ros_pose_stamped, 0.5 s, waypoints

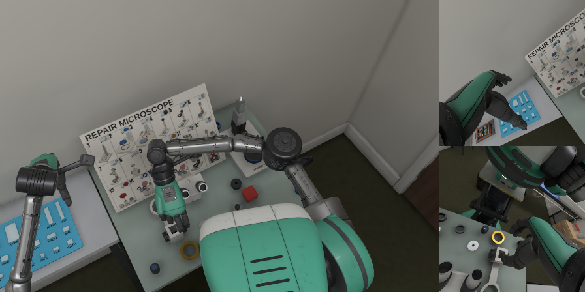R 397 48 157, -2 -4 -100, -98 21 1, 54, tips 15 13 124, 23 82 125, 7 82 126, -10 41 66, -21 39 60. L 540 296 341, 0 0 -100, -100 0 0, 96, tips 15 12 123, 21 -106 124, 4 -106 125, -13 -107 122, -28 -104 102. Base. Camera -44 184 1229, 47 -27 -84, -48 -88 2
right_pose: {position: {x: 0.3966, y: 0.0482, z: 0.1568}, orientation: {x: 0.630, y: -0.776, z: 0.009, w: 0.023}}
right_gripper: {position: 0.0539}
right_thumb: {thumb_x: 0.0149, thumb_y: 0.0126, thumb_z: 0.1239}
right_index: {index_x: 0.0233, index_y: 0.0815, index_z: 0.1252}
right_middle: {middle_x: 0.0066, middle_y: 0.0815, middle_z: 0.1255}
right_ring: {ring_x: -0.0096, ring_y: 0.0405, ring_z: 0.0662}
right_little: {little_x: -0.0210, little_y: 0.0388, little_z: 0.0596}
left_pose: {position: {x: 0.5400, y: 0.2960, z: 0.3407}, orientation: {x: 0.707, y: -0.707, z: 0.000, w: 0.000}}
left_gripper: {position: 0.0960}
left_thumb: {thumb_x: 0.0151, thumb_y: 0.0120, thumb_z: 0.1231}
left_index: {index_x: 0.0211, index_y: -0.1057, index_z: 0.1242}
left_middle: {middle_x: 0.0040, middle_y: -0.1062, middle_z: 0.1253}
left_ring: {ring_x: -0.0125, ring_y: -0.1069, ring_z: 0.1215}
left_little: {little_x: -0.0281, little_y: -0.1044, little_z: 0.1022}
base: {forward: 0.0000, left: 0.0000, turn_left: 0.000}

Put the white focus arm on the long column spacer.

right_pose: {position: {x: 0.4044, y: 0.0729, z: 0.0840}, orientation: {x: 0.715, y: -0.700, z: 0.000, w: 0.004}}
right_gripper: {position: 0.0542}
right_thumb: {thumb_x: 0.0151, thumb_y: 0.0124, thumb_z: 0.1239}
right_index: {index_x: 0.0233, index_y: 0.0817, index_z: 0.1252}
right_middle: {middle_x: 0.0065, middle_y: 0.0816, middle_z: 0.1255}
right_ring: {ring_x: -0.0096, ring_y: 0.0406, ring_z: 0.0657}
right_little: {little_x: -0.0213, little_y: 0.0393, little_z: 0.0592}
left_pose: {position: {x: 0.5402, y: 0.2959, z: 0.3409}, orientation: {x: 0.707, y: -0.707, z: 0.000, w: 0.000}}
